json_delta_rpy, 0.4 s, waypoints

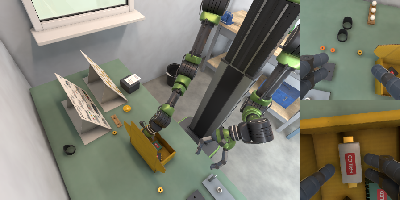R 624 -61 850, 1 -17 -98, -100 -2 0, 40, tips 0 -29 146, 12 27 146, -12 28 146. L 567 263 1142, 64 4 -77, 7 -100 1, 60, tips 0 39 145, 12 -38 146, -12 -38 146. Base. Camera 966 297 1829, -45 -47 -76, -78 62 8

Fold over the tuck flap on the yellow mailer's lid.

{"right": {"position": {"x": -1.2, "y": 0.2, "z": 67.8}, "rotation": {"roll": 0.0, "pitch": 0.2, "yaw": -0.7}, "grip": 0.32, "thumb": {"thumb_x": 0.0, "thumb_y": 0.2, "thumb_z": 0.0}, "index": {"index_x": 0.0, "index_y": -0.3, "index_z": -0.1}, "middle": {"middle_x": 0.0, "middle_y": -0.7, "middle_z": -0.1}}, "left": {"position": {"x": 0.3, "y": 0.5, "z": 0.4}, "thumb": {"thumb_x": 0.0, "thumb_y": 0.4, "thumb_z": 0.0}, "index": {"index_x": 0.0, "index_y": -0.4, "index_z": 0.0}, "middle": {"middle_x": 0.0, "middle_y": -0.4, "middle_z": 0.0}}, "base": {"forward": -0.1, "left": 0.2, "turn_left": 0.0}}
